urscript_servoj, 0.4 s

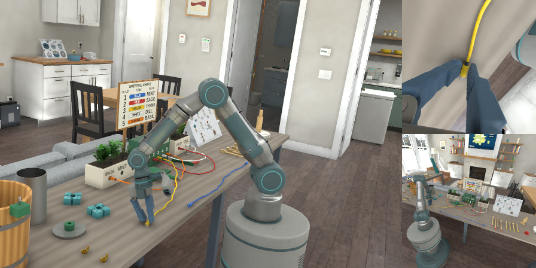R joints -34 34 109 8 52 -76, 394 281 22, -27 -4 -96, -93 -24 27, 17. Torso joints 57. Base. Camera -337 1434 743, 42 -87 -25, -88 -45 11
servoj([-0.5958, 0.5936, 1.8993, 0.1456, 0.9019, -1.3284])
rq_move(208)
set_torso([0.057])
set_base([0.000, 0.000, 0.0000])

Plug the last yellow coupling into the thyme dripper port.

servoj([-0.5974, 0.6107, 1.9117, 0.1506, 0.8721, -1.3335])
set_base([0.000, 0.000, 0.0004])
